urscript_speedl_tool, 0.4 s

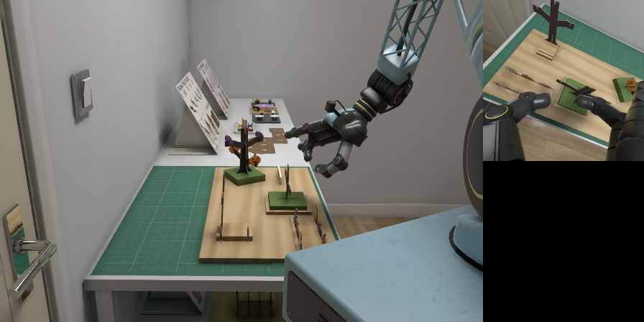R 182 382 1091, -67 74 -8, -31 -18 93, 41, tips 0 -33 158, 30 125 157, 0 31 161, -30 125 157. Camera 538, 0 32 95, 100 0 0

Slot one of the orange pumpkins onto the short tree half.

speedl(in_tool([0.033, -0.059, 0.009, 0.25, -0.78, -0.37]), a=5)
rq_move(185)
set_thumb([0.000, 0.000, 0.000])
set_index([0.000, 0.000, 0.000])
set_middle([0.000, 0.000, 0.000])
set_ring([0.000, 0.000, 0.000])
